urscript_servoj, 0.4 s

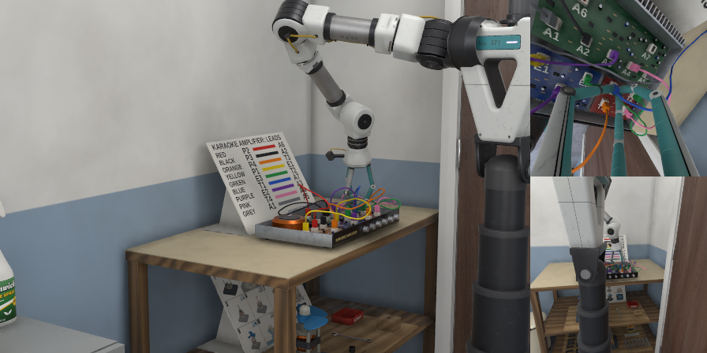R joints 112 52 118 123 -55 -34 -28, -67 -564 900, -21 -20 -96, -94 -23 26, 3, tips 0 -15 197, 5 2 200, -2 2 200. Torso joints 495. Base. Camera 1673 1065 1345, -64 -76 -15, -76 64 0
servoj([1.9475, 0.9021, 2.0515, 2.1453, -0.9610, -0.5975, -0.4846])
rq_move(251)
set_thumb([0.000, -0.015, 0.197])
set_index([0.005, 0.002, 0.200])
set_middle([-0.002, 0.002, 0.200])
set_torso([0.495])
set_base([0.000, 0.000, 0.0000])

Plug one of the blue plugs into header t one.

servoj([2.0304, 0.9241, 2.0392, 2.0829, -1.1181, -0.4847, -0.3605])
rq_move(194)
set_thumb([0.000, 0.009, 0.188])
set_index([-0.031, -0.017, 0.180])
set_middle([0.033, -0.019, 0.179])
set_base([0.000, 0.000, 0.0001])
